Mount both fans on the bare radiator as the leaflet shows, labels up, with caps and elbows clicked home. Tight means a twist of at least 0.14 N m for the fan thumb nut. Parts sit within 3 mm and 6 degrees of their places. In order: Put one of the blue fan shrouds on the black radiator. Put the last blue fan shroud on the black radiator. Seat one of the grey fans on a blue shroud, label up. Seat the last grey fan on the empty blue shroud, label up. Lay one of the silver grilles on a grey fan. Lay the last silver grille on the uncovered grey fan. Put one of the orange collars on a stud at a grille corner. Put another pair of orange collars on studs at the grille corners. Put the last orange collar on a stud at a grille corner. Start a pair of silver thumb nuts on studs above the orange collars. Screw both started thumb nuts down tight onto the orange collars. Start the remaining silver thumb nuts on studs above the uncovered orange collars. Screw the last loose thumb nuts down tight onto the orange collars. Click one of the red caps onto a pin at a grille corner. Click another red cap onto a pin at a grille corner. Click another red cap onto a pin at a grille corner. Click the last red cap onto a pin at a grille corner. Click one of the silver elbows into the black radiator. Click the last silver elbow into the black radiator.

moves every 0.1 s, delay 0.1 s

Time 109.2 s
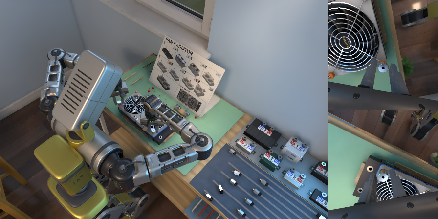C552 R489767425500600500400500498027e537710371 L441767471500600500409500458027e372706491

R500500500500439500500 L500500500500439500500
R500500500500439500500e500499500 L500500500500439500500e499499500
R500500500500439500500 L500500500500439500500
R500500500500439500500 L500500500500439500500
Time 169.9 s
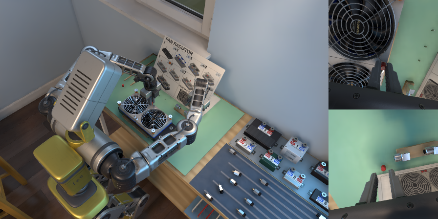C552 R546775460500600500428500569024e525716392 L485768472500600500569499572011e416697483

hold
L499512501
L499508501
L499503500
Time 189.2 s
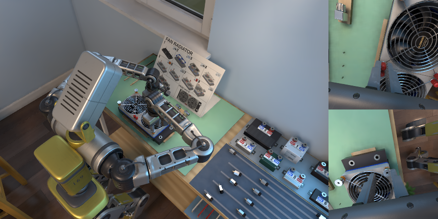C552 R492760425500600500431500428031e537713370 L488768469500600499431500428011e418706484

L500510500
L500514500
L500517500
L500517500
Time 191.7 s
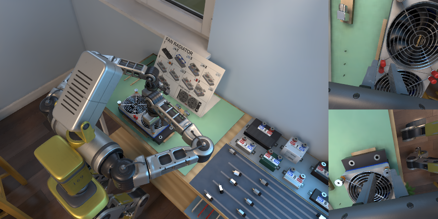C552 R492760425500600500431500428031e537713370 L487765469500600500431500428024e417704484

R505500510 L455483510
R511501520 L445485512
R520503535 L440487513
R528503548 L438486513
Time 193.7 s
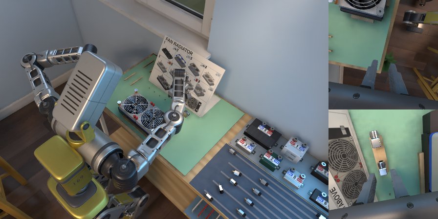C552 R521774476500600500431500428031e511718405 L416745484500600500431500428024e345705481

R500517501500499500500
R500516500
R500512500
R500507500
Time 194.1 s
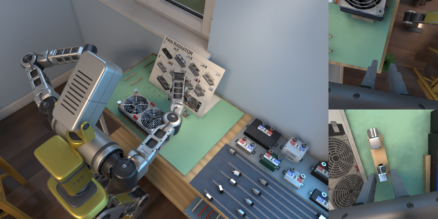C552 R521781476500600500432500427031e509721405 L416746484500600500431500428024e345705481

hold
hold
R500500500500500500469
hold
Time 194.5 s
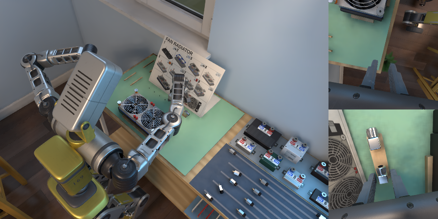C552 R521782476500600500432500427031e509722405 L416746484500600500431500428024e345705481

hold
hold
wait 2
R500495500
R500489500
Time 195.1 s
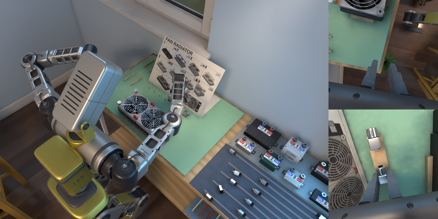C552 R521782476500600500432500427017e509722405 L416746484500600500431500428024e345705481

R500484500
R500482499e504487499
R500482499
R499483496
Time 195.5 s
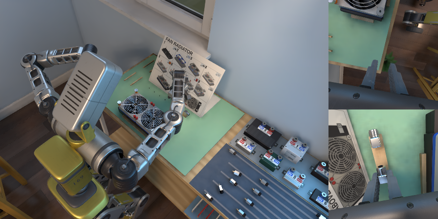C552 R521777476500600500432500427017e510719405 L416746484500600500431500428024e345705481

R496480486
R494475473
R491472461
R489471454499501501500
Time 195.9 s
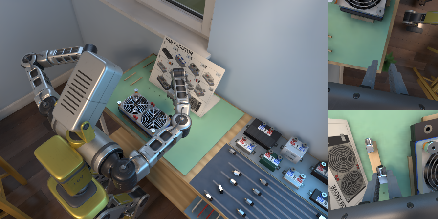C552 R519766468501600501432501427017e519715398 L416746484500600500431500428024e345705481

R488473450
R488478449e526490458
R489491455
R491505465499501500500
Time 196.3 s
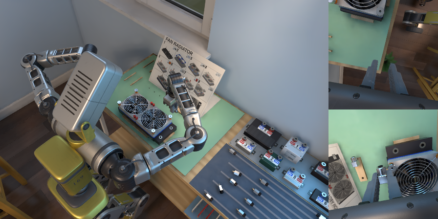C552 R515757450500600501431501427017e532711381 L416746484500600500431500428024e345706481

R493521477
R496533485
R498532492
R499522497
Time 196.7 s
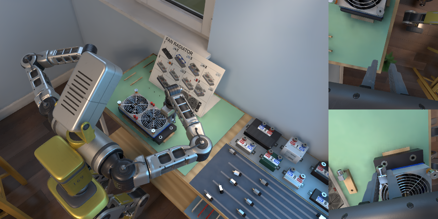C552 R512766439500600500431500428017e537715372 L416745484500600500431500428024e345706481

R500512499
R500506499
R500502500
hold
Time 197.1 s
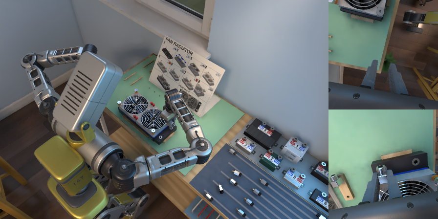C552 R512771438500600500431500428017e537718371 L416745484500600500431500428024e345706481

hold
R500504500
R500509500
R500512500
R500512501
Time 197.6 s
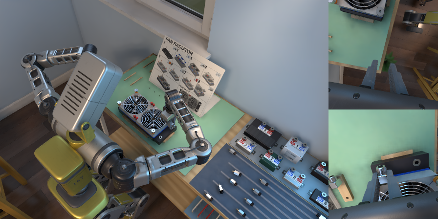C552 R512773438500600500431500428017e537719371 L416746484500600500431500428024e345706481

R500510501
R500508500
R501506500
hold
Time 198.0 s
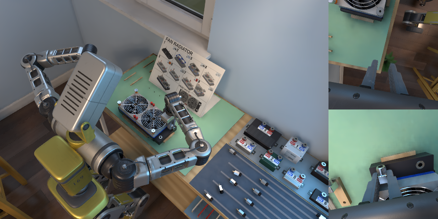C552 R512777438500600500431500428017e536721371 L416745484500600500431500428024e345706481

hold
R500506500
R500511500
R500516500
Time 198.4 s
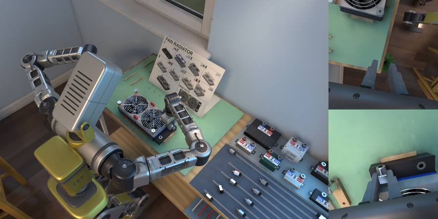C552 R512777438500600500431500428017e536722371 L416745483500600500431500428024e345706481

R500520500
R500520500
hold
R500514500
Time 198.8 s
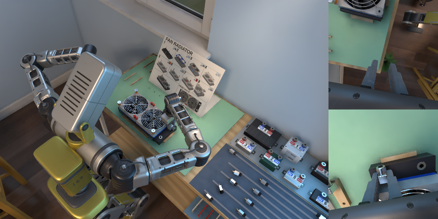C552 R512778438500600500431501428017e536722371 L416745483501600500431500428024e345706481

R500509500
R500503500
R500498500
R500497500
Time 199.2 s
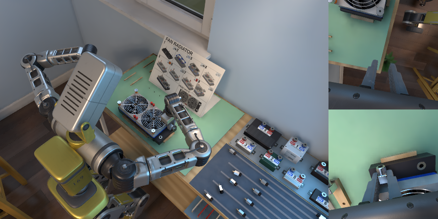C552 R512778438500600500431500428017e537722371 L416746484500600500431500428024e345706481

hold
hold
hold
R500500500500500500500
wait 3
R500500500500500500514
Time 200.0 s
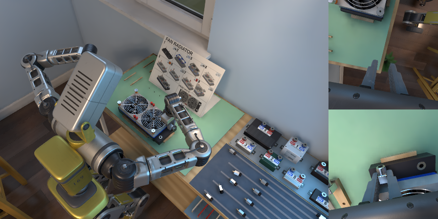C552 R512778438500600500430500428017e537722371 L416745484500600500431500428024e345706481

hold
hold
hold
hold
R500493500
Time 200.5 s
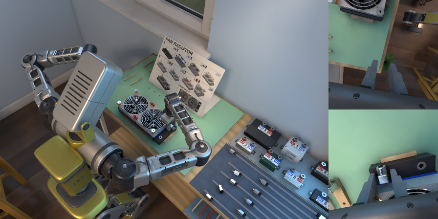C552 R512778438500600500430500428031e537722371 L416745484500600500431500428024e345706481

R500484500
R501472502
R503465503
R510469512
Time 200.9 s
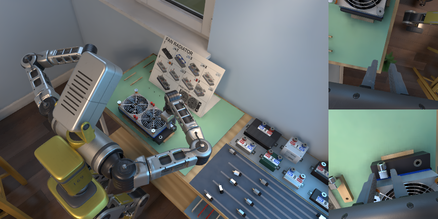C552 R512771439500600500430500428031e537719371 L416745484500600500431500428024e345706481

R517480522
R526496534
R534507542
R535518543
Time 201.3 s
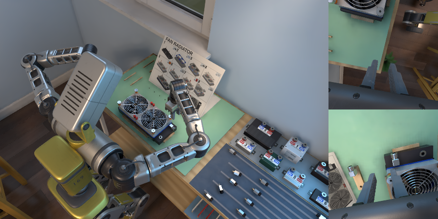C552 R517762445500600500430500428031e534715377 L416745484500600500431500428024e345706481

R532524539
R523524528
R513520515
R506512506
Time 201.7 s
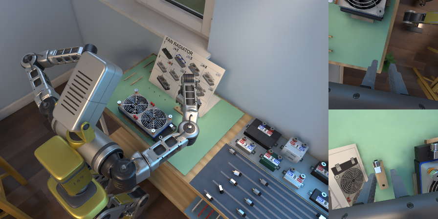C552 R531770463499600500430499428031e525718392 L416746484500600500431500428024e345706481

hold
hold
hold
R500505501500501500500
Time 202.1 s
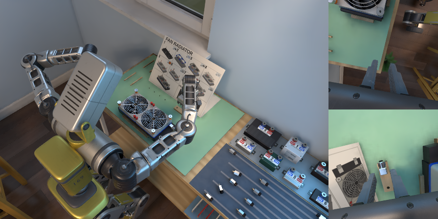C552 R533773465500600500431500428031e523719393 L416745484500600500431500428024e345706481

R500511501500502500500
R499516501e499504501
R499517501500501500500
R500515501
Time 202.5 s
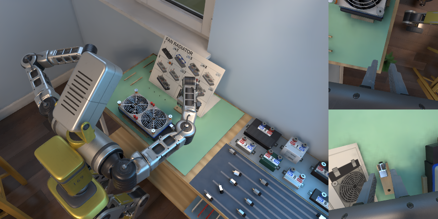C552 R533777465500600500429500429031e523720394 L416746484500600500431500428024e345706481

R500513500
hold
R500502500 L500500500
hold
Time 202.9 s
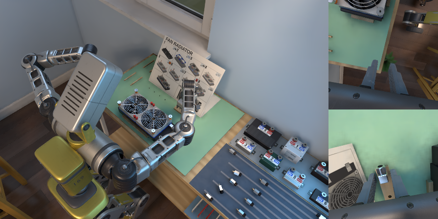C552 R533782465500600500429500430031e522723394 L416745484500600500431500428024e345706481

R500500500500500500469
hold
R500500500
hold
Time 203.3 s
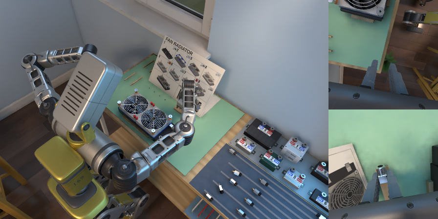C552 R533782465500600500429500430017e522723394 L416745484500600500431500428024e345706481

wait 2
R500495500
R500490500
R500484500
R500481500
R499480499
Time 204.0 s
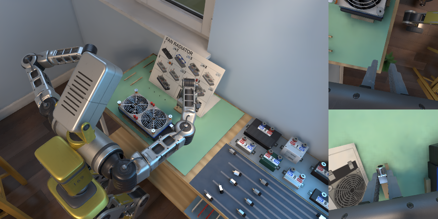C552 R533779465500600500429500430017e523721394 L416745484500600500431500428024e345706481

R496480495
R486475484
R476468472
R469465463e523486467
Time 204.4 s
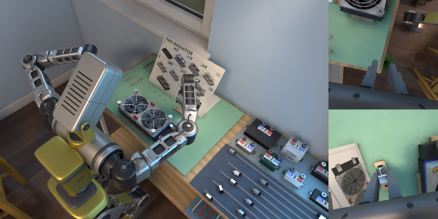C552 R531771464500600500429500430017e526717390 L416746484500600500431500428024e345706481

R465466458500499501500e520484466
R463479457499499501500
R464493457
R463506457499499501500
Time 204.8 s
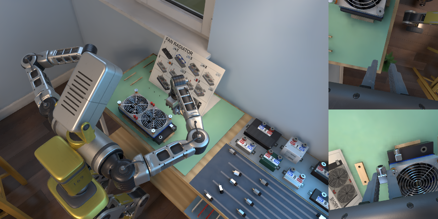C552 R516757446501600501430501429017e535712376 L416746484500600500431500428024e345706481

R463515457
R469523464
R478527474
R486526484
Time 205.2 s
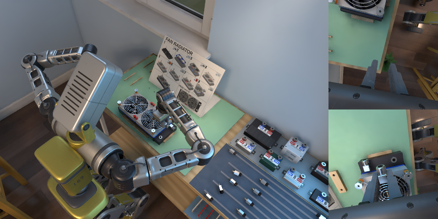C552 R502762429500600501430501428017e538716367 L416745484500600500431500428024e345706481

R492520491
R496512497
R500506499
hold
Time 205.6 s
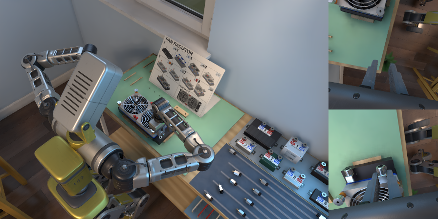C552 R498770424500600500430500428017e539721365 L416745484500600500431500428024e345706481

R500500500
hold
hold
R500504500
R499509500500499500500
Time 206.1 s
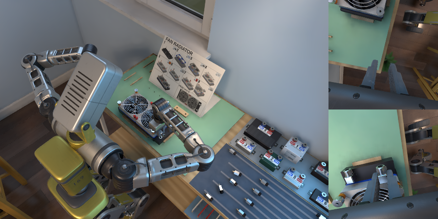C552 R498771424500600500430500428017e539721365 L416745484500600500431500428024e345706481

R499512500
R499512501e499503501
R500511500e499501501
R500509500
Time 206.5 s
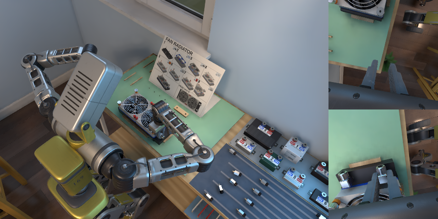C552 R497776424500600500431500428017e538723365 L416745484500600500431500428024e345706481

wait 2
R500501500
hold
R500502500
R500506500
R500511500
R500516500
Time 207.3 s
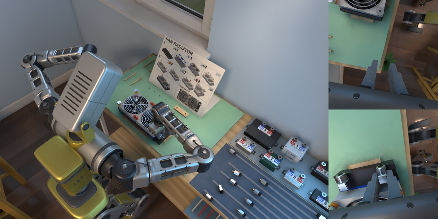C552 R497777424500600500431500428017e538723365 L416745484500600500431500428024e345706481

R500520500
R500521500
R500519500
R500515500
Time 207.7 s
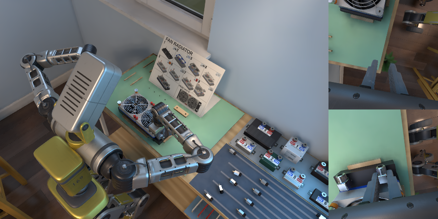C552 R498778424500600500431501428017e538723365 L416745483501600500431500428024e345706481

R500509500
R500503500
R500498500
R500497500
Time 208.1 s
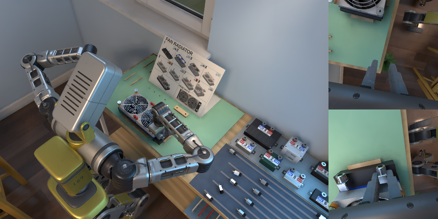C552 R498778424500600500431500428017e538723365 L416746484500600500431500428024e345706481

hold
hold
hold
R500500500500500500500
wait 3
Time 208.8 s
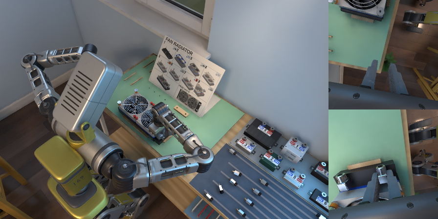C552 R498778424500600500431500428017e538723365 L416745484500600500431500428024e345706481

R500500500500500500514
hold
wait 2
R500500500
R500493500
